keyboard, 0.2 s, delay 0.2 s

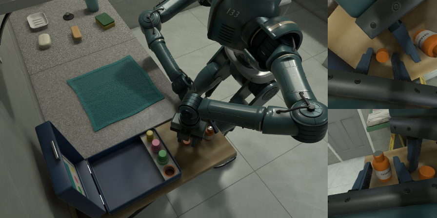R 155 803 475, 44 24 -87, -89 0 -45, 46. L 77 821 454, 0 100 0, 92 0 -38, 40. Base. Camera 837, 0 81 59, 100 0 0

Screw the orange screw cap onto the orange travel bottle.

R> x38 L> x40
